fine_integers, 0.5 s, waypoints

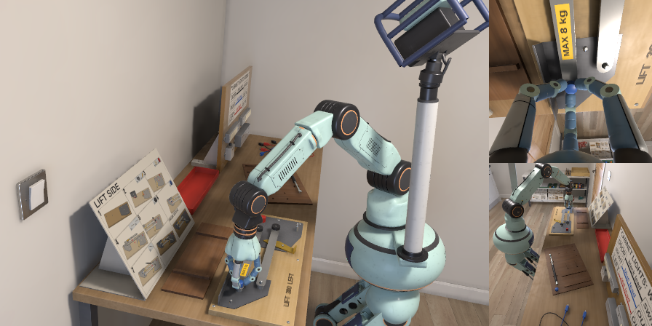R 381 452 51, 0 0 -100, -81 59 0, 15, tips 0 -15 145, 14 8 146, -13 8 146. Base. Camera 247 1396 784, 15 -91 -38, -98 -20 9
38135,45194,5132,-14278,27953,27,1515,0,-1492,14546,1440,800,14595,-1330,764,14558,0,0,0

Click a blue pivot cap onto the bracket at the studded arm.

38134,45192,5156,-14282,27953,23,2179,0,-1855,14556,1694,952,14599,-1535,918,14564,-8,1,1
